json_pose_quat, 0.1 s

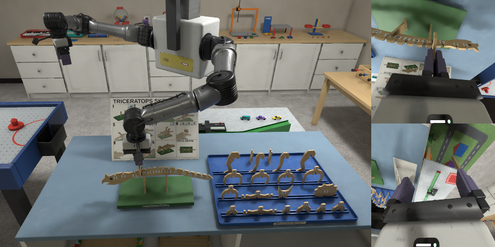R 463 -388 420, 0 0 -100, -40 -91 0, 94. L 615 208 184, 0 0 -100, 62 -79 -1, 5. Base. Camera 1126 765 813, -70 -47 -53, -56 83 0
{"right": {"position": [0.463, -0.388, 0.420], "rotation": [0.001, -0.978, 0.207, -0.001], "gripper": 0.094}, "left": {"position": [0.615, 0.208, 0.184], "rotation": [0.002, -0.945, -0.327, 0.002], "gripper": 0.005}, "base": [0.000, 0.000, 0.000]}

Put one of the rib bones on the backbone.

{"left": {"position": [0.615, 0.208, 0.181], "gripper": 0.000}}
